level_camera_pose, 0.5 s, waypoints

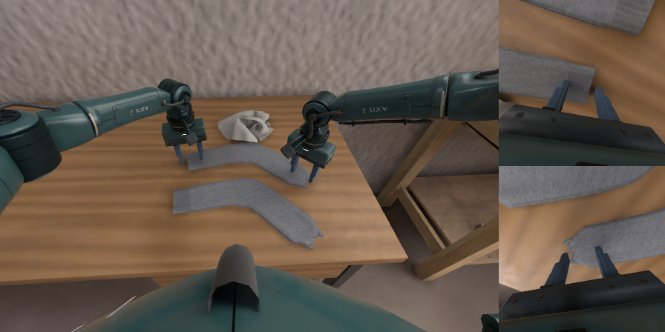R 153 466 409, 0 100 1, -77 0 63, 48. L -178 469 478, 0 100 0, -97 0 -25, 48. Base. Head -3 47. Camera 1291, 0 73 68, 100 0 0
R538616352500600501423500563048 L455617369500600500403500475048 B500500500 E500500

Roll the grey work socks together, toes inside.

R538618352 L455619369
